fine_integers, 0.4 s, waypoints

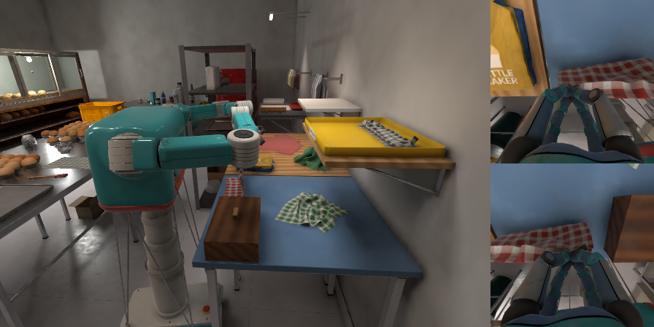R 369 40 162, -1 0 -100, -82 -57 1, 4, tips 0 -8 123, 6 0 122, 0 10 123, -8 0 124. L 397 212 159, -1 0 -100, 57 -82 -1, 2, tips 0 7 124, 8 0 124, 0 -9 123, -8 0 124. Base. Camera 317 -936 567, 7 92 -38, 100 -8 -2
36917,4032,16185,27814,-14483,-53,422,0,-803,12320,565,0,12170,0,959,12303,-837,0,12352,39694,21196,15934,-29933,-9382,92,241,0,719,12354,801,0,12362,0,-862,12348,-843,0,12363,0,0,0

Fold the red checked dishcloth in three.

34946,4396,15174,28248,-13569,15,0,0,2184,9786,-2951,0,8511,0,-2942,8502,3194,0,8225,37210,21488,14605,-29594,-10434,109,0,0,-2411,9701,-3254,0,8207,0,3085,8298,3247,0,8274,2,0,2
